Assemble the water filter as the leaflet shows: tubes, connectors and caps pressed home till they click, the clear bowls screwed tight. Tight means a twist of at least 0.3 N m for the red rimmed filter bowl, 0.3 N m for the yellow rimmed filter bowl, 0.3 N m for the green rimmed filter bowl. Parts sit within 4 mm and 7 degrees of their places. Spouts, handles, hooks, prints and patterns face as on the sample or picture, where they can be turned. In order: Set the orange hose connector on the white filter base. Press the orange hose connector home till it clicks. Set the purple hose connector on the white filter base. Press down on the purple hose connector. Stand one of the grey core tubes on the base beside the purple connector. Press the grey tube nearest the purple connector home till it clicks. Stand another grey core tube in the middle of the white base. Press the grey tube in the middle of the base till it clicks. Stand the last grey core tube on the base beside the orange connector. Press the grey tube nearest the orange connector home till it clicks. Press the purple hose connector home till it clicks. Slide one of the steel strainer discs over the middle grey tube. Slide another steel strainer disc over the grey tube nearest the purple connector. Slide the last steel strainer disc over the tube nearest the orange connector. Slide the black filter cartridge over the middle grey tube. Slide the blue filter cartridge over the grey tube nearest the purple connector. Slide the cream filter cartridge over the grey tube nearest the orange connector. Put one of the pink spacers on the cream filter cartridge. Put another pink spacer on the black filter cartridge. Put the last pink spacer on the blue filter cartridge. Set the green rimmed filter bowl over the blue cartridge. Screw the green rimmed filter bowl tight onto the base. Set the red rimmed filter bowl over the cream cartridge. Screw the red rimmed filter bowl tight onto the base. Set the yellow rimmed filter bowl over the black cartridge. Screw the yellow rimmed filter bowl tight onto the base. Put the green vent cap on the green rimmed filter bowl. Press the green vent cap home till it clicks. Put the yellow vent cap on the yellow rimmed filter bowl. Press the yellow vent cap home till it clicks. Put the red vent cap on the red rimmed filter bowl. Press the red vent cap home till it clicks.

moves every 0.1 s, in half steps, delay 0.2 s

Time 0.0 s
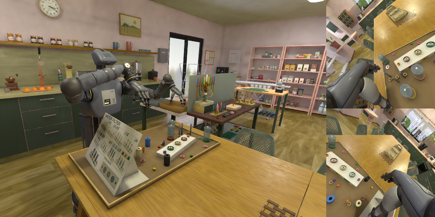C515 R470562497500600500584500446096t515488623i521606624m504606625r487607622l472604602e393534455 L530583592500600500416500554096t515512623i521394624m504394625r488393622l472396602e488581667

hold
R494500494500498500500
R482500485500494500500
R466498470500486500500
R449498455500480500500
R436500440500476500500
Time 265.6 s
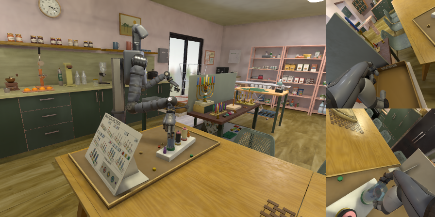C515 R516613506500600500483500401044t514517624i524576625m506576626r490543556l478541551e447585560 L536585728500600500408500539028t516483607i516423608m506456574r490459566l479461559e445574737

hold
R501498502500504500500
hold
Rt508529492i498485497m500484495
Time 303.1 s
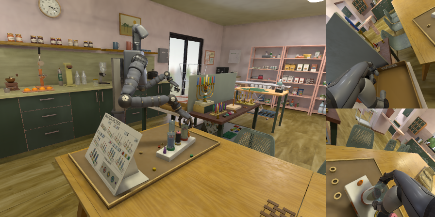C515 R543613542500600501596500472045t515516624i524576625m506576626r490541556l478541551e441569529 L536585728500600500408500539028t516483607i516423608m506456574r490460566l479461559e445574737

R498500501498594501500
R498500501499572503500i498491499m500491498
R498500501499546503500t500508499i499496500m500495499
R498500501498524501500t500499500i501500500m500499500
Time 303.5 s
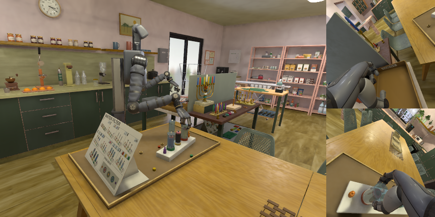C515 R543613541501600501551500414045t515516624i524575625m506576626r490543556l478542551e451584555 L536585728500600500408500539028t516483607i516423608m506456574r490460566l479461559e445574736

R498500501500510500500t500498500i500501500m500501500
Rt500497500i500502500m500502500
Rt500496500i499503500m500503500
Rt500496500i499505500m500505500r500498502l500499502
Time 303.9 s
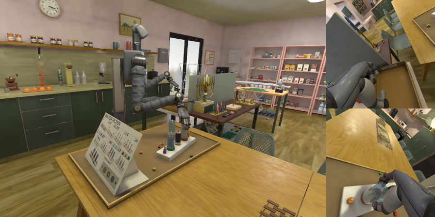C515 R543613542501600500529500404048t515514624i525577626m506578626r490543556l478542551e457586562 L536585728500600500408500539028t516483607i516423608m506456574r490460566l479461559e445574736

R499500498i499505499m500504499r500499504
Rt500499500i500503500r500497505l501498506
R501500497498482501500r500499506l500499503e487496477
R500500500498458501500m500499500l501498504
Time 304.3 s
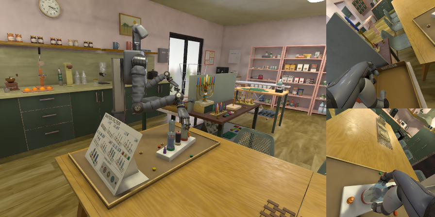C515 R543613542500600500529500404057t515510624i524582625m506583626r490541558l478541552e457586562 L536585728500600500408500539028t516483607i516423608m506456574r490460566l479461559e445574736

R499500498500432500500m500499500r500500504l501498503
R499500498502410499500l501499503e435456403
R499498498502396499500r500500502
R500498500502392499500
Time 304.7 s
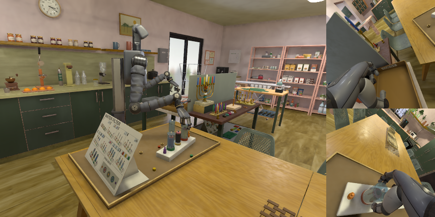C515 R543613542500600500555500416058t515510624i524583626m506583625r490540564l479539557e451584554 L536585728500600500408500539028t516483607i516423608m506456574r490460566l479461559e446574737

R500500500502394499500l500500501
R500500500502394499500
R500498500502400499500
R500498500502410499500
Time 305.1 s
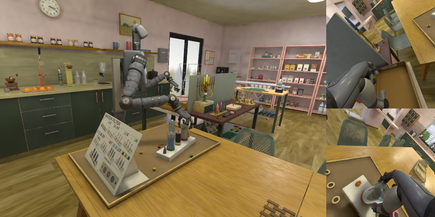C515 R543613542499600500597501478058t515510624i524583626m506583625r490540566l479539559e441568528 L536585728500600500408500539028t516483607i516423608m506456574r490460566l479461559e445574736

R502500499502416499500
R501500497502420499500e566412448
R502498495502424499500
R501498497502422499500
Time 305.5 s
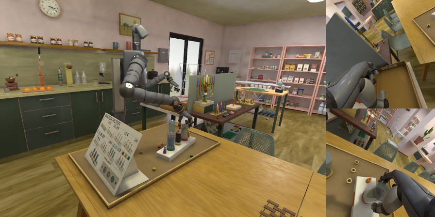C515 R542613542499600500589501545058t515510624i524583626m506583625r490540566l479539560e450542506 L536585728500600500408500539028t516483607i516423608m506456574r490460566l479461559e445574736

R502498499502410499500
R501498502502398499500
R503498501502394499500
R501500502500394500500
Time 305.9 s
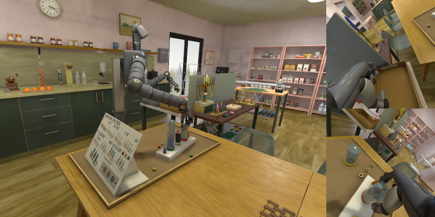C515 R542613541499600500549501587058t515510624i524583626m506583625r490540566l479539560e461539504 L536585728500600500408500539028t516483607i516423608m506456574r490460566l479461559e445574736

R500500500500394500500
R500500500500398500500t500505500i500495500m500495500
R500498500498414501500
R500500500498436501500t500505500i500495500m500495500
